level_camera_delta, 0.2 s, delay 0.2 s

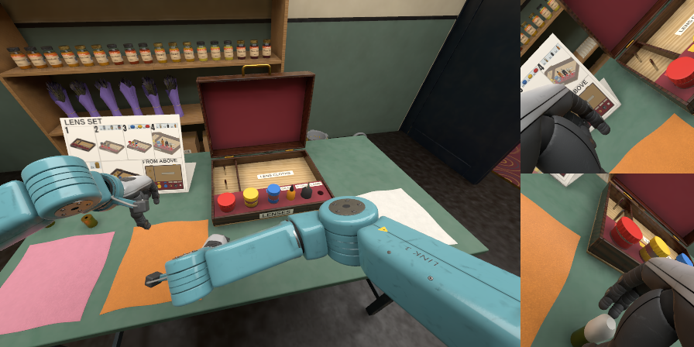R -114 538 236, 0 100 0, 16 0 99, 42, tips 15 18 124, 21 75 125, 4 75 125. L -265 393 298, 0 100 0, 9 0 -100, 38, tips 15 -10 124, 15 -83 125, 6 -44 74. Base. Head -5 42. Camera 596, 0 67 74, 100 0 0

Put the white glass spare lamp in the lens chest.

R500500500500501500482t500511500i500489500m500489500 L500500500500500500501t500500500i500500500m500500500 E501500
